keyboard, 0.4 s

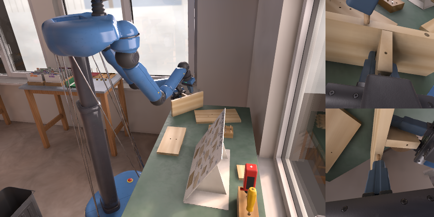R 169 692 1611, 27 91 31, -76 1 65, 0. L 126 779 1615, 47 42 -78, -86 0 -51, 19. Base. Camera 1648, -3 46 89, 100 6 0

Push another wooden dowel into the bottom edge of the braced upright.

R> d1 f10 L> x19
